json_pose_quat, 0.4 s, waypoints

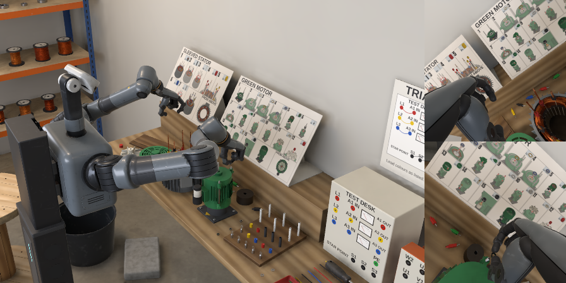R 619 -107 206, 0 0 -100, 100 4 0, 0, tips 17 34 108, 25 55 109, 6 44 66, -13 42 58. L 546 259 289, -1 0 -100, -99 -11 0, 28, tips 17 -16 108, 27 -78 109, 6 -44 75, -13 -40 66. Base. Camera -402 -1595 1292, 46 74 -48, 85 -53 0
{"right": {"position": [0.619, -0.107, 0.206], "rotation": [0.000, 0.692, 0.722, -0.003], "gripper": 0.000, "thumb": [0.017, 0.034, 0.108], "index": [0.025, 0.055, 0.109], "middle": [0.006, 0.044, 0.066], "ring": [-0.013, 0.042, 0.058]}, "left": {"position": [0.546, 0.259, 0.289], "rotation": [0.002, 0.744, -0.668, -0.002], "gripper": 0.028, "thumb": [0.017, -0.016, 0.108], "index": [0.027, -0.078, 0.109], "middle": [0.006, -0.044, 0.075], "ring": [-0.013, -0.040, 0.066]}, "base": [0.000, 0.000, 0.000]}

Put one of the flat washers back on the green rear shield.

{"right": {"position": [0.618, -0.108, 0.200], "thumb": [0.018, 0.038, 0.105], "index": [0.025, 0.052, 0.107]}, "left": {"position": [0.546, 0.260, 0.289], "gripper": 0.029, "middle": [0.006, -0.044, 0.074], "ring": [-0.013, -0.041, 0.066]}}
